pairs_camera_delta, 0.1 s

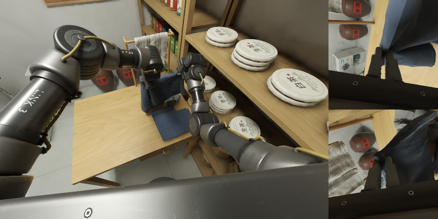R 96 -244 791, -24 -4 97, 29 95 11, 9. L -110 -173 743, -24 -3 97, 29 95 10, 8. Base. Head -6 54. Camera 1627, 0 -58 -81

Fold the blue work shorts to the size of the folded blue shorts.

R: position x=+0 y=+0 z=-1 grip=-4 | L: position x=+0 y=+0 z=-1 rotation rx=+0.1 ry=+0.0 rz=+0.0 grip=-3 | base forward=+0 left=+0 turn_left=+0.0
